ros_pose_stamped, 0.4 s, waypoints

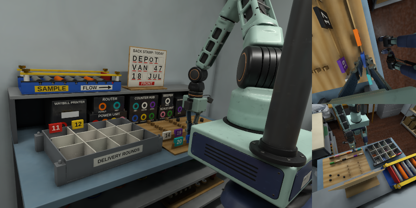R 366 -164 836, -1 0 -100, -100 2 1, 11. Base. Camera -196 522 1171, 75 -62 -23, -62 -78 9
pose: {position: {x: 0.3657, y: -0.1639, z: 0.8358}, orientation: {x: 0.700, y: -0.714, z: 0.000, w: 0.004}}
gripper: {position: 0.0107}
base: {forward: 0.0000, left: 0.0000, turn_left: 0.000}

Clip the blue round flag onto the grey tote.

pose: {position: {x: 0.3682, y: -0.1611, z: 0.8950}, orientation: {x: 0.700, y: -0.714, z: 0.000, w: 0.004}}
gripper: {position: 0.0000}
